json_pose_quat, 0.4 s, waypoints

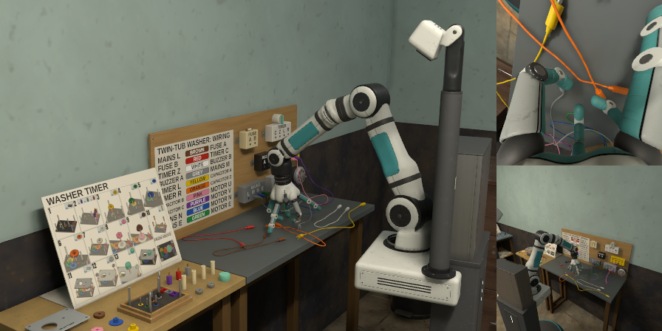R 517 -170 32, -9 -17 -98, 87 -49 0, 39, tips 0 -28 133, 113 -37 129, 16 22 133, -17 22 133, -113 -36 129. Base. Camera -268 1811 721, 42 -88 -22, -90 -43 0
{"arm": {"position": [0.517, -0.170, 0.032], "rotation": [0.049, 0.858, 0.504, -0.082], "gripper": 0.039, "thumb": [0.000, -0.028, 0.133], "index": [0.113, -0.037, 0.129], "middle": [0.016, 0.022, 0.133], "ring": [-0.017, 0.022, 0.133], "little": [-0.113, -0.036, 0.129]}, "base": [0.000, 0.000, 0.000]}

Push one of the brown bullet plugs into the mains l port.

{"arm": {"position": [0.518, -0.164, 0.048], "rotation": [0.000, 0.875, 0.484, -0.001], "thumb": [0.000, -0.027, 0.132], "middle": [0.016, 0.023, 0.133], "ring": [-0.016, 0.023, 0.133], "little": [-0.114, -0.037, 0.129]}}
